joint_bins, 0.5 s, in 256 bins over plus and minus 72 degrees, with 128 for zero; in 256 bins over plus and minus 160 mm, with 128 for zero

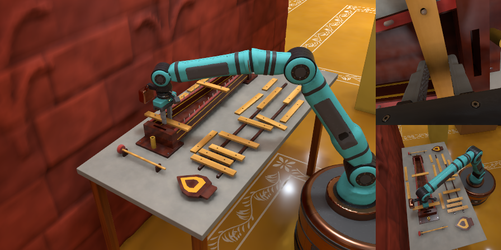R joints 3 28 72 0 80 27, 934 -45 862, 0 0 -100, 50 86 0, 29. Base. Camera 643 1367 1800, 11 -82 -56, -99 -10 -5

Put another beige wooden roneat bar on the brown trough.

128 128 128 128 128 128 102 128 128 128
